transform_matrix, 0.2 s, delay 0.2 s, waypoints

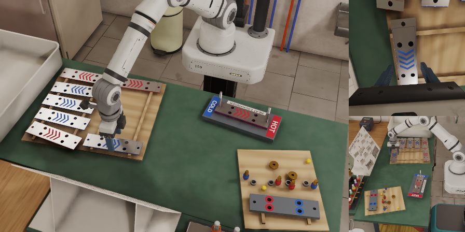R 656 -200 50, 0 0 -100, -99 -12 0, 67. Base. Camera 1456 284 1156, -64 -22 -74, -32 95 0
matrix: 0.121 -0.993 0.002 0.656 -0.993 -0.121 0.002 -0.200 -0.002 -0.002 -1.000 0.050; gripper: 0.067
base: 0.000 0.000 0.000

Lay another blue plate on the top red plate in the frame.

matrix: 0.118 -0.993 0.006 0.656 -0.993 -0.118 0.002 -0.201 -0.001 -0.006 -1.000 0.030
